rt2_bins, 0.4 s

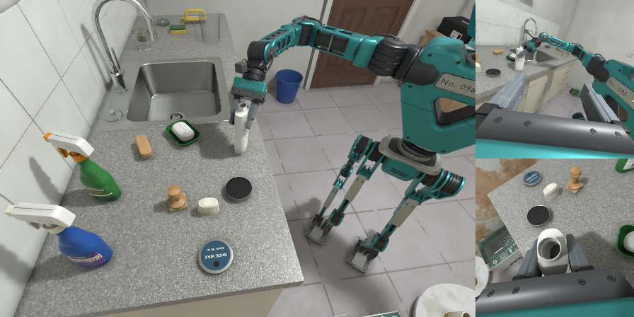R 464 -481 132, 69 20 -69, 28 -96 0, 41. L 372 61 285, -24 -97 -7, -97 23 12, 94. Camera 911 -161 587, -54 -39 -75, -60 80 1

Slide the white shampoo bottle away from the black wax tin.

0 127 125 120 128 128 126 151 128 128 128 128 128 128 0
